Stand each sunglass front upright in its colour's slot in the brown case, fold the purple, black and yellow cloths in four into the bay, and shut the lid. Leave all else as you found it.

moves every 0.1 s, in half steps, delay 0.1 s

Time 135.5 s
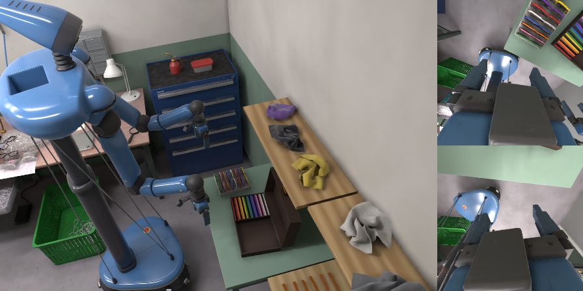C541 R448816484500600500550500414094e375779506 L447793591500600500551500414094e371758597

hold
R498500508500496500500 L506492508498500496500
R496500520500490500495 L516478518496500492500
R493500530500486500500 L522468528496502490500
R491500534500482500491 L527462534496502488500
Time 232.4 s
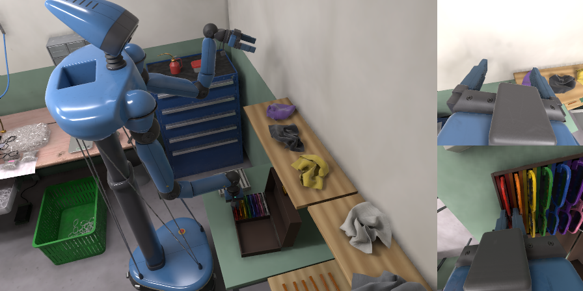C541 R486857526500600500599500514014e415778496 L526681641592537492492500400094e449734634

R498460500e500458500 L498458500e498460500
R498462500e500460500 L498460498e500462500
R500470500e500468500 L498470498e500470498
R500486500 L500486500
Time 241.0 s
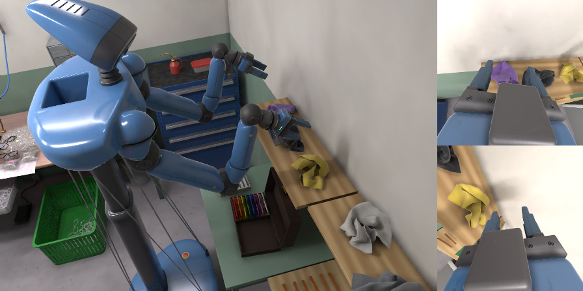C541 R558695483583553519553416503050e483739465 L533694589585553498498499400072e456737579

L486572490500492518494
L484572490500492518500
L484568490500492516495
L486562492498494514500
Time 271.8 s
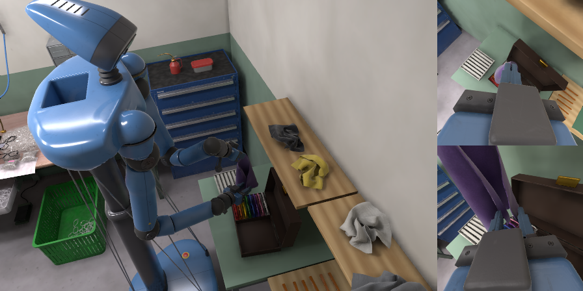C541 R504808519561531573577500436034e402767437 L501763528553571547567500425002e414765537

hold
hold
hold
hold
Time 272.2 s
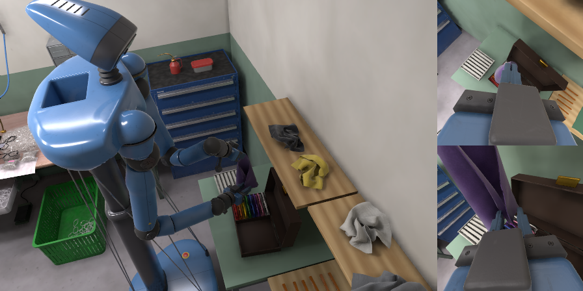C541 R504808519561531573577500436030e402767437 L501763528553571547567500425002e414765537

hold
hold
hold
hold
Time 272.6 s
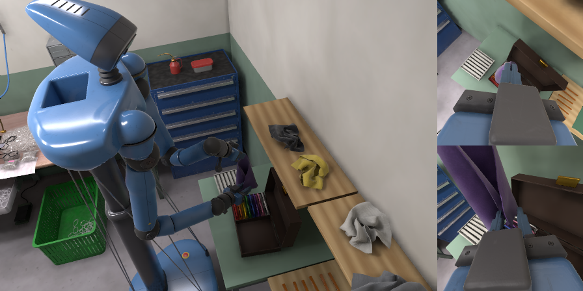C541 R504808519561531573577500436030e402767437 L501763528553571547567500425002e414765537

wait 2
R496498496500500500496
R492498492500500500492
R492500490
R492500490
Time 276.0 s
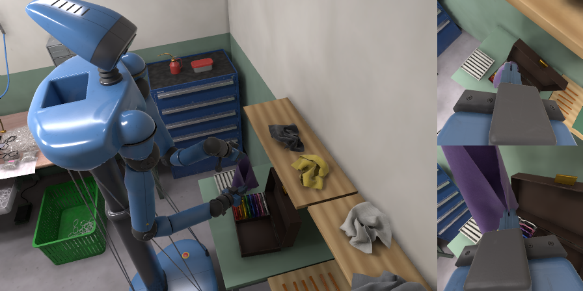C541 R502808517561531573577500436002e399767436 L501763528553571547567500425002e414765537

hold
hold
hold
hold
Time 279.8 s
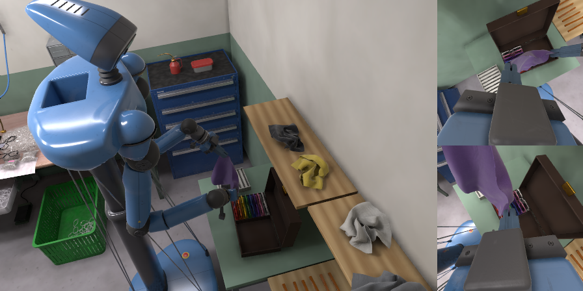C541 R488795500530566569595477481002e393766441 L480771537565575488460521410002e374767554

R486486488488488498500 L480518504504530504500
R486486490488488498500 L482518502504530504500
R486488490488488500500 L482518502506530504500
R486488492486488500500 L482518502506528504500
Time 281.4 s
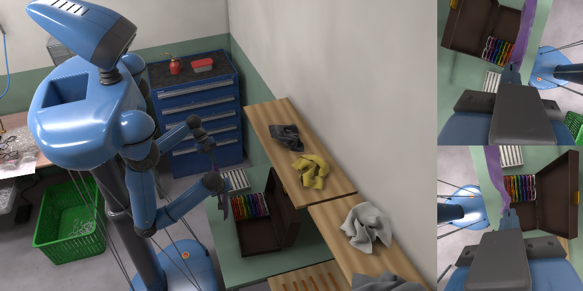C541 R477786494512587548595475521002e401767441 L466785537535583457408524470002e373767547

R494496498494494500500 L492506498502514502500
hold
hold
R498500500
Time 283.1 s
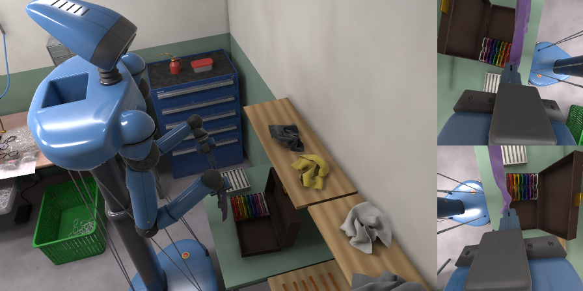C541 R476785494511588546594476524002e402768441 L465786537532584456406523476002e374768548

R476506492498500502500 L476506494500502502500
R470508491498500504500 L468508491500502504500
R464510489 L464508491500500504500
R460512487500500504500 L460512491500500504500
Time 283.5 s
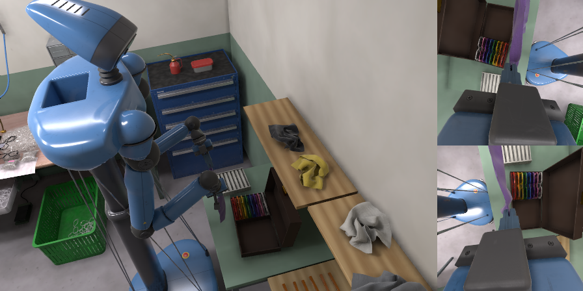C541 R470787492509589545595478524002e395766438 L459788535530585456405521477002e368766546

R458512487498500504500 L458514489500500504500
R458514487498500504500 L456514487500500504500
R456518485498500504500 L454516487500500506500
R452520485498500506500 L452520489500500506500
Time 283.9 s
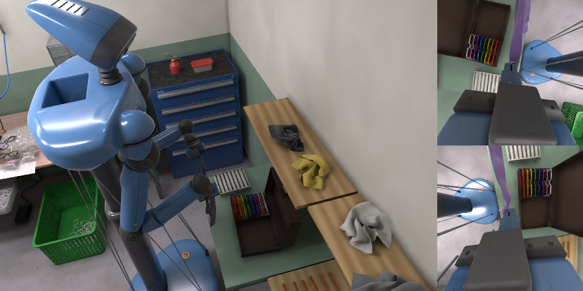C541 R460791489507589544595481524002e386762433 L449791533527586456404518477002e357762545

R452520485 L452522489500500504500
R456526485498498504500 L454524487500500504500
R460532487498500506500 L458530489500500506500
R472540490498500506500 L470540493500500506500
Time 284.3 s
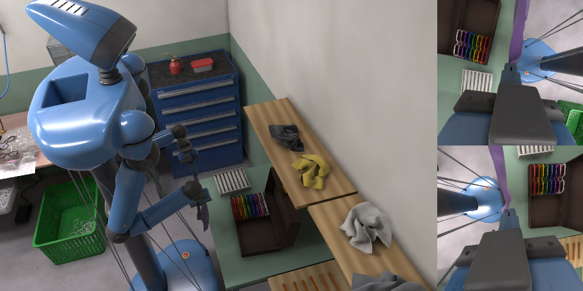C541 R450797485503590543596485524002e376757429 L439797530524586456404514476002e346757545

R484546494498500504500 L484546496500500506500
R494548496498500504500 L494548500500500506500
R498546498498500504500 L498546502500500504500
R500542500498500504500 L500542502500500504500
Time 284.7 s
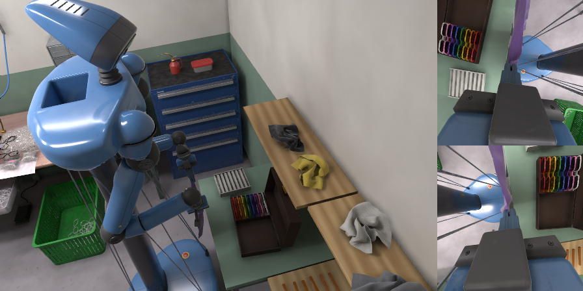C541 R448806484501591542596488524002e374756428 L436806530521587456403511476002e345756545

R500538498498500504500 L500538500500500504500
R500532498 L498534500
R502528500500500502500 L500528502500500502500
R510518502498500504500 L508518504500500504500
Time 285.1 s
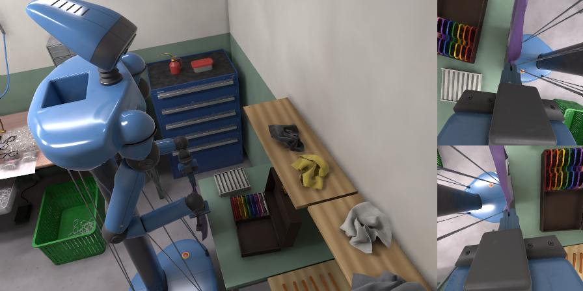C541 R448815484498591542597491524002e376757429 L436815530519588455403508476002e347757545

R518508504 L518508504
R522506506 L524506506502500502500
R524508506498500502500 L526508508500500504500
R528510508498500504500 L526510508500500504500
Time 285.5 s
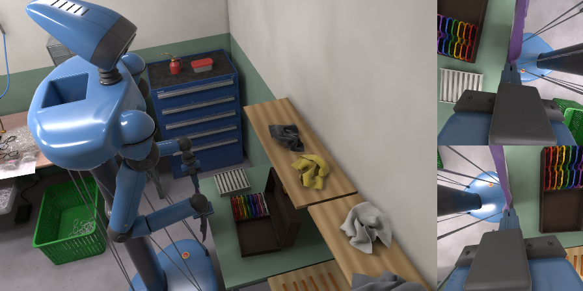C541 R452817485497591541597493524002e379759431 L440817531517588456403507476002e350759546

R530510507498500504500 L528510508500500504500
R532510507498500504500 L532512507500500504500
R534512507498500504500 L534512507500500504500
R536514507498500504500 L534514507500500506500
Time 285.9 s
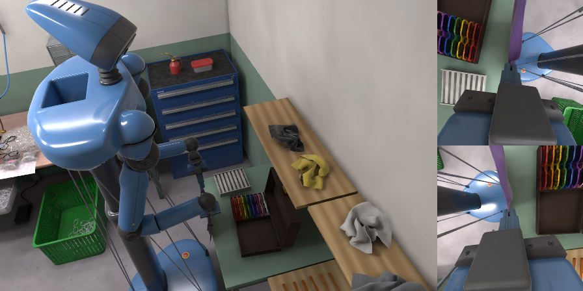C541 R459819487494592539597496524002e387763434 L447820533514589456403504476002e359763546

R536516509498500504500 L536516509
R536516509498500504500 L538516509502500504500
R536516509498500504500 L536516509502500506500
R536516509498500504500 L534518509500502506500
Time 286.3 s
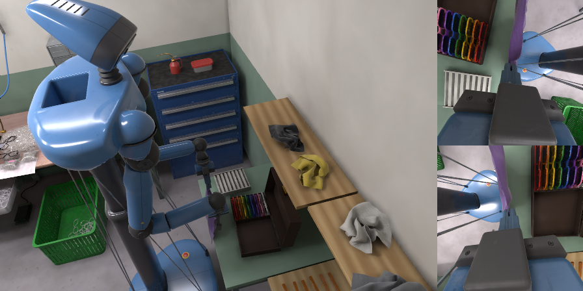C541 R467823489491592538597499524002e396766439 L455823534511589456403500476002e368766548

R536518507498500504500 L534518509500500504500
R534518507498500504500 L536518507500500504500
R534518509498500504500 L534518507500500504500
R532518507498500504500 L532518507500500504500
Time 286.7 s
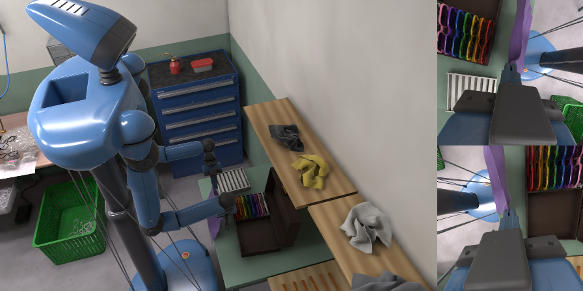C541 R476827491488592537597503524002e408769443 L464828537507590456403496476002e381769550

R532518507498500504500 L532518509502500504500
R530516507498500504500 L530516507502500504500
R528516508498500504500 L528516506500500504500
R524516506498500502500 L526516506500500504500
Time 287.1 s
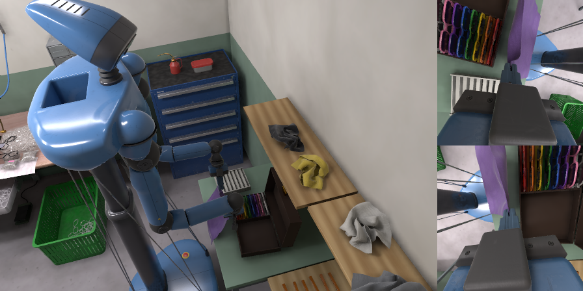C541 R482831493485592536597506524002e414769445 L470832538505590457403493476002e388769551

R522514506498500502500 L522514508500500504500
R520510504498500502500 L518512506
R516510504498500502500 L516510504500500502500
R510506502 L510504502
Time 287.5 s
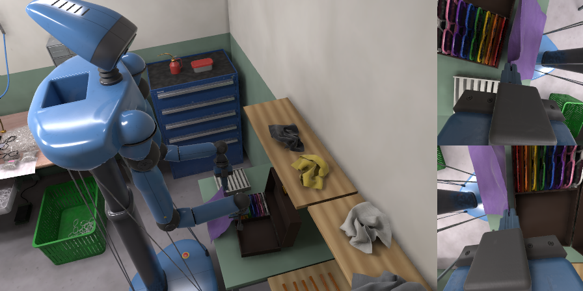C541 R487834494483592534597509524002e422769448 L475835539502590456403491476002e396769552

hold
hold
hold
hold
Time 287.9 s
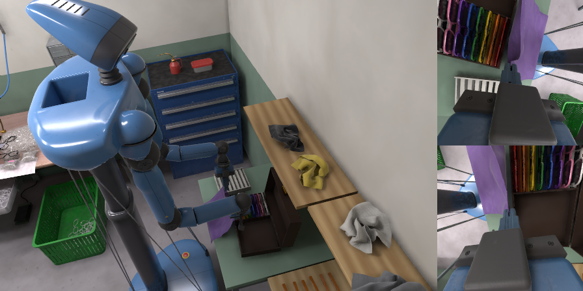C541 R488835494483593534597508524002e422769448 L476835539502590457403491476002e397769552

L500500500
hold
hold
R506498502 L504500502
R514498504 L506500506
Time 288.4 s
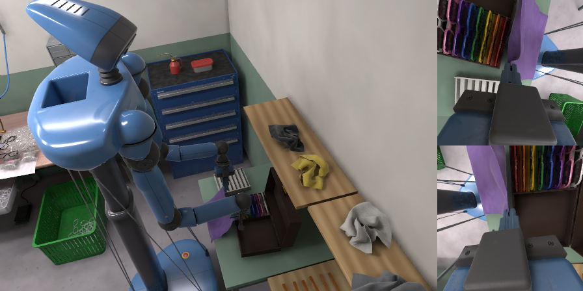C541 R488835494483592534597509524002e423769448 L476835540502590456403491476002e397769552

R520500506 L508500510
R522500506 L510500510
R524500506 L512500510
R522500506 L512500510
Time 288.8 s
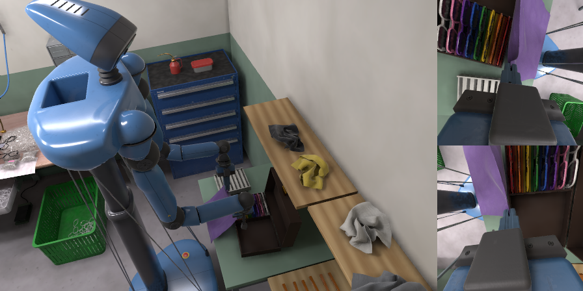C541 R492835495483592534597509524002e426769450 L478835541502590456403491476002e399769553

R520500504 L510498508
R514498502 L506500506
R502502500500500498500 L496504502502500498500
R490508498502500494500 L488508498504500494500
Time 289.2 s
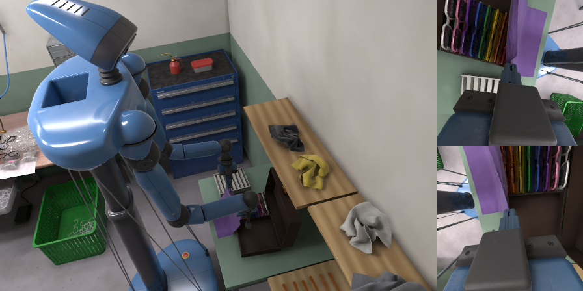C541 R496835496483592534597508524002e430768451 L480836543502590457403491476002e401769553

R482512496502500492500 L484510496504500492500
R478512494502500490500 L482510496504500492500
R478512494502500488500 L478514494504500490500
R476514494502500488500 L478514494504500488500
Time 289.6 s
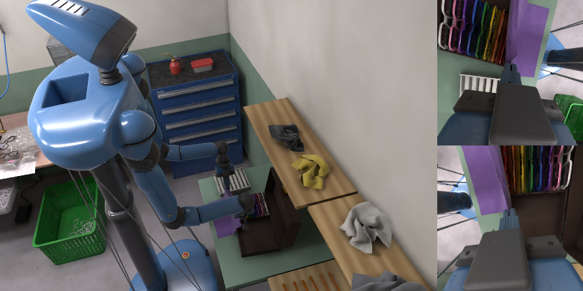C541 R493837495489593535597503524002e425769449 L477838542507591459403496476002e396769552

R474514492502500488500 L476516494504500488500
R472516492502500488500 L476516494504500488500
R470516493502500486500 L472516494506500488500
R470516493504500486500 L472514494506500486500
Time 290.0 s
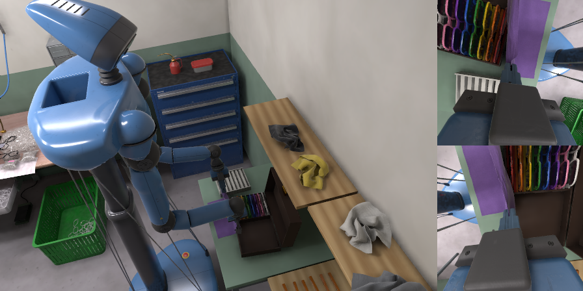C541 R487841494497593536597493524002e415769446 L472841541515591461403506476002e386769550

R470516493504500486500 L472514492504500486500
R470514493502502486500 L474514492504498488500
R470516493502502486500 L474516494506498488500
R472516492502500486500 L474516494506500486500
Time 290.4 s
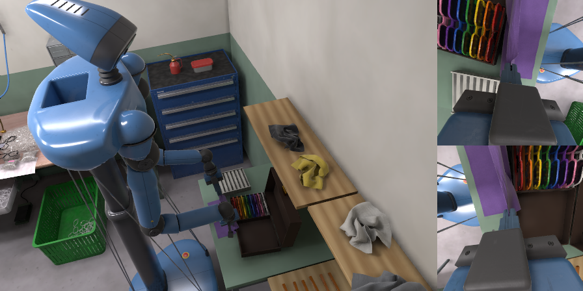C541 R479844492509592538595481523002e402768440 L465845539525590466405518476002e373767549

R474516492502500488500 L476516494504500486500
R474514492504500488500 L478514494504500488500
R476514494504500488500 L478514494504500490500
R480512494502500490500 L482512496504500490500
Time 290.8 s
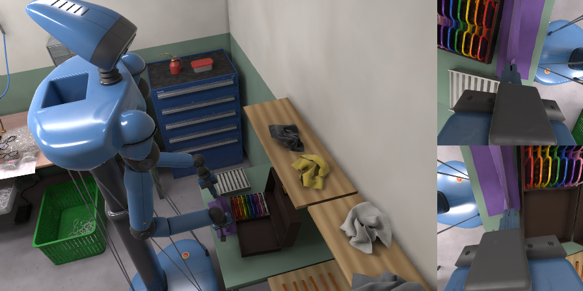C541 R474848491517590540593472523002e395766436 L460848538534589468407527477002e366765549

R482512494500500492500 L484510496504500492500
R486508496500500492500 L486510496504500494500
R492504498 L492506498502500496500
R498500500502500498500
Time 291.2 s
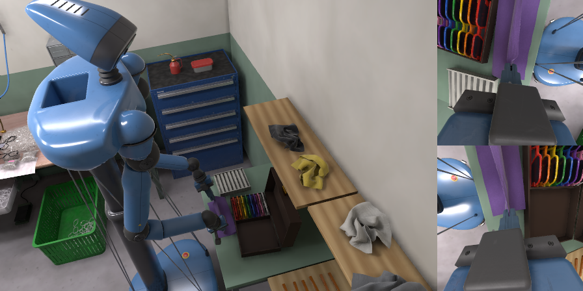C541 R470850490522589540591467523002e392765434 L457851537538588471408533477002e362764549

hold
hold
R500500500
hold
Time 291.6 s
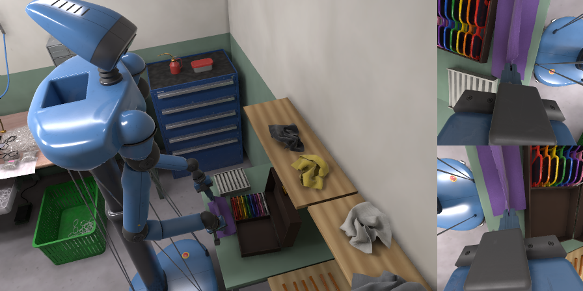C541 R470850490523588541591466523002e391764434 L456851537539587471408533478002e362764549

R500492500 L500492500
R500480500500500502500 L500480500498500502500
R500470500500500504500 L500470500
R500462500500500504500 L502464502498500504500
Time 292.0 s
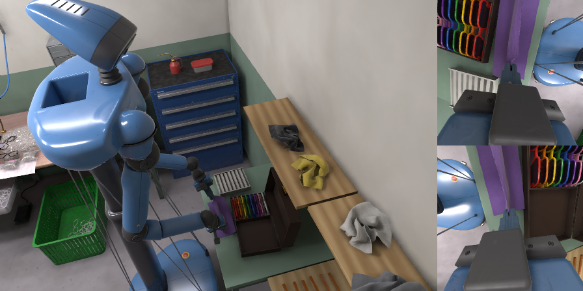C541 R470847490522588541592467523002e391764434 L456848537538587470408532477002e361764549

R500458500500500506500 L500458502496500504500
R498456500500500506500 L500454500496500504500
R496452500500498506500 L498450498498502504500
R494448498500498506500 L494448498496502506500
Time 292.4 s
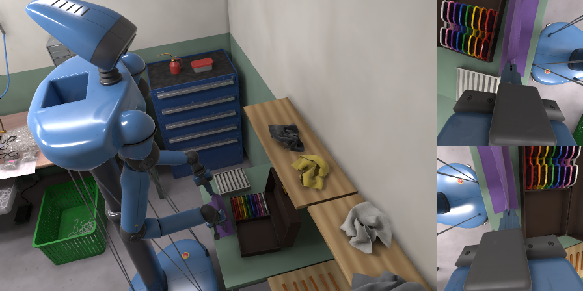C541 R469836490518589541593471523002e389763433 L456837537535588468407529477002e359763548

R492444498500500506500 L492446498496500506500
R488444498500500506500 L490444498496500506500
R482444496500500508500 L486444496496500506500
R480444494500500508500 L482444494496502506500
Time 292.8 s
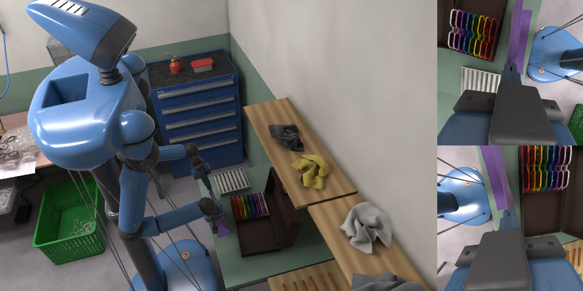C541 R467824489513590541594476523002e386762433 L454824537531588465406524476002e357762547

R476446494500500508500 L476446494494502506500
R472448492500498508500 L472448494494500506500
R468450493500498508500 L470450493496500506500
R468452493500500506500 L468452493496502506500
